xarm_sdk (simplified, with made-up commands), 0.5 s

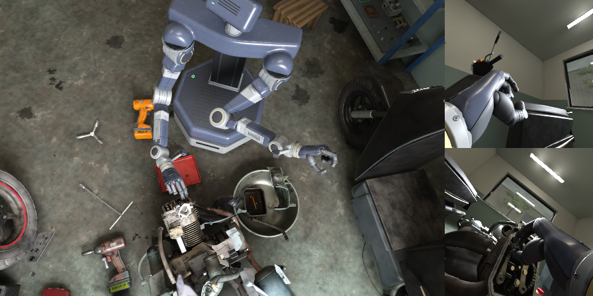R 618 -31 355, 70 58 -43, 30 31 90, 16, tips 15 31 124, 24 62 125, 6 62 125, -10 40 66, -21 39 59. L 453 484 677, 66 75 4, 41 -31 -86, 12, tips 18 -28 106, 17 -66 108, 6 -43 74, -10 -40 66, -22 -39 60. Base. Camera 881 62 1641, -38 1 -92, -24 97 11
right.set_servo_cartesian([617.5, -31.5, 354.7, 115.4, 2.3, 130.8])
right.set_gripper_position(143)
right.move_thumb(15.4, 31.0, 124.5)
right.move_index(24.0, 62.0, 125.5)
right.move_middle(6.0, 62.2, 125.1)
right.move_ring(-9.6, 40.0, 66.1)
right.move_little(-21.5, 39.2, 59.4)
left.set_servo_cartesian([453.0, 483.5, 677.1, -87.6, -30.8, -42.5])
left.set_gripper_position(108)
left.move_thumb(17.9, -27.5, 106.1)
left.move_index(17.5, -66.5, 107.6)
left.move_middle(6.4, -43.0, 73.6)
left.move_ring(-10.0, -40.2, 65.9)
left.move_little(-21.5, -38.9, 59.6)
base.move(0.0, 0.0, 0.0)

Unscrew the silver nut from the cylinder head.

right.set_servo_cartesian([616.1, -30.5, 354.3, 119.9, -30.7, 113.1])
right.set_gripper_position(56)
right.move_thumb(15.4, 36.0, 124.5)
right.move_index(24.0, 57.0, 125.5)
right.move_middle(6.0, 57.2, 125.1)
right.move_ring(-9.6, 40.0, 66.2)
right.move_little(-21.3, 39.3, 59.5)
left.set_servo_cartesian([453.2, 483.5, 677.0, -87.6, -30.8, -42.5])
left.set_gripper_position(113)
left.move_thumb(17.8, -27.5, 106.0)
left.move_index(17.4, -66.6, 107.6)
left.move_middle(6.4, -43.9, 73.0)
left.move_ring(-10.0, -40.1, 65.8)
left.move_little(-21.6, -39.0, 60.0)
base.move(-0.1, 0.1, 0.0)
